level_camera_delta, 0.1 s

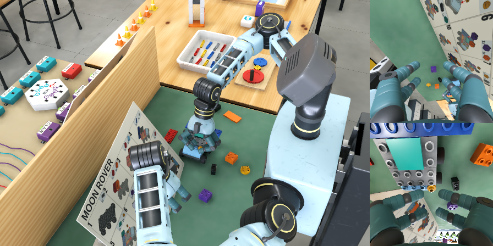R 14 1009 877, -15 94 -31, 90 0 -43, 21, tips 19 -19 110, 19 19 110, -19 15 108, -19 -15 108. L -61 879 606, 17 97 20, -75 -1 67, 43, tips 19 30 131, 19 -29 131, -19 -30 131, -19 30 131. Base. Camera 1973, -2 71 71, 100 3 0

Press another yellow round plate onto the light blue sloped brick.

R497478504501499500507t500497499i500504499m500507500r500493500 L500500500500500500501t500500500i500500500m500501500r500500500 B500500500
